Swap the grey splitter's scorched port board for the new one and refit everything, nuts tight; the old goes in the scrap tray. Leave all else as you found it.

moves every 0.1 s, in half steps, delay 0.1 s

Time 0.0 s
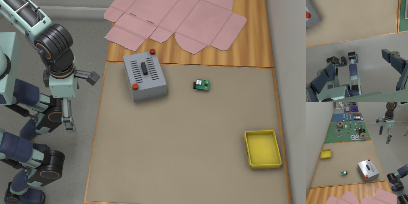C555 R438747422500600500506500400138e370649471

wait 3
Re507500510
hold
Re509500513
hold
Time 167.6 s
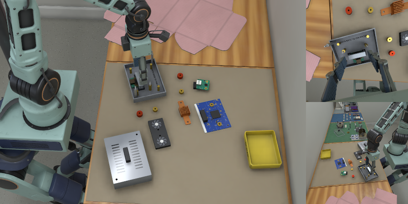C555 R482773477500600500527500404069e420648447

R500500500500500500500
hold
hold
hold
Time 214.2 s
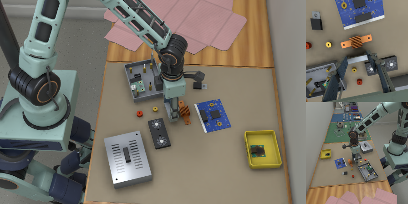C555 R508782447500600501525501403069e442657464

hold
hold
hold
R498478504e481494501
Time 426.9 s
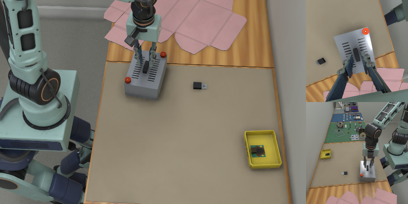C555 R487764480499600500402499521026e421647447

R500516500
R498508501
hold
R500500500
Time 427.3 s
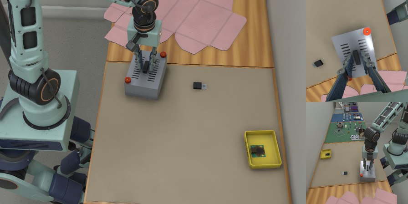C555 R487767480499600500402499521026e421648449

R500500500502500499474
hold
hold
hold
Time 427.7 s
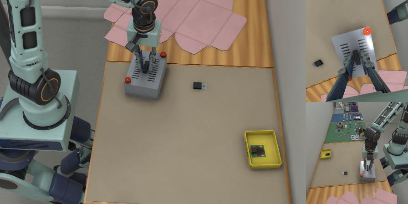C555 R487767480500600501402500521014e421648448

hold
hold
hold
hold
R499500498498486501500
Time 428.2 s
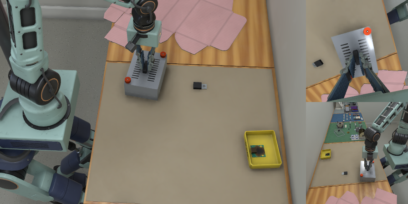C555 R487767480500600501402500521014e421648448

R498500497498474501500
R496500495500468500500
R496500495500468500500
R496500495500466500500
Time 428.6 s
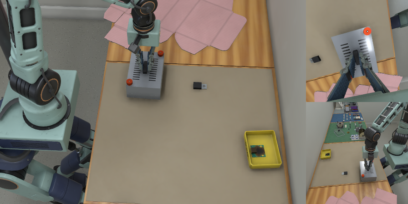C555 R486767480500600501400500503014e421648447

R496500495500466500500
R496500495500468500500
R498500497500472500513
R499500498500484500500
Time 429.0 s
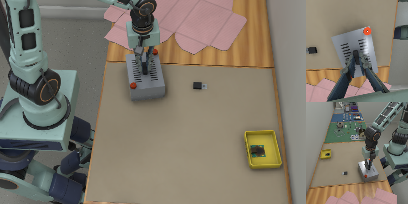C555 R486767479500600501402500478014e420647446

hold
hold
hold
hold
R499480498500498500500
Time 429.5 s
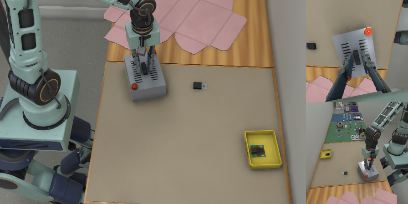C555 R485767479500600501403500474027e420647446

R495460496500492500533
R481450491499474498500
R469452485497456500500
R461456481498444501500e467500435
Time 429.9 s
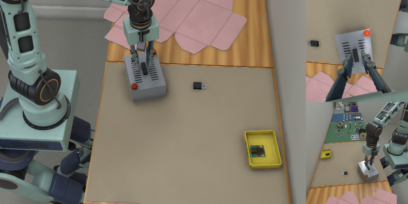C555 R483759477500600500408500461038e414646437

R457462479501438502500
R456466480501438502500
R459468481498442501500
R468474484498452501500
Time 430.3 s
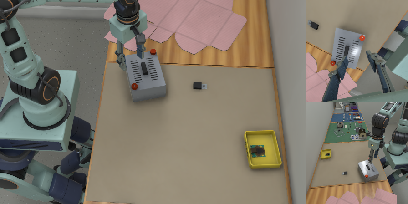C555 R474750473500600501435501424060e407648422

R480482490498468501500
R489492495498484501500
hold
hold
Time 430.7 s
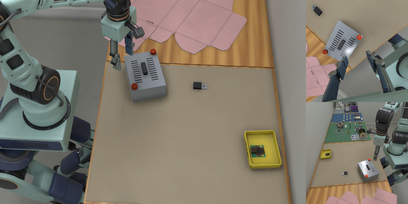C555 R470747471500600500452500412060e405649418

R500500500
hold
hold
hold
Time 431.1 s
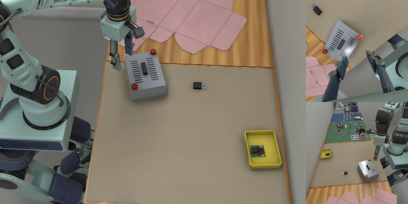C555 R470747471500600500451500413060e405649418

hold
hold
hold
hold
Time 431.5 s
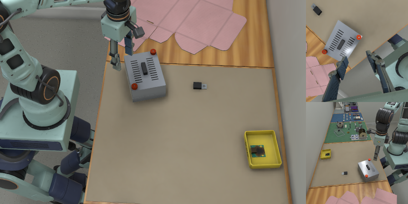C555 R470747471500600500451500413060e405649418

done
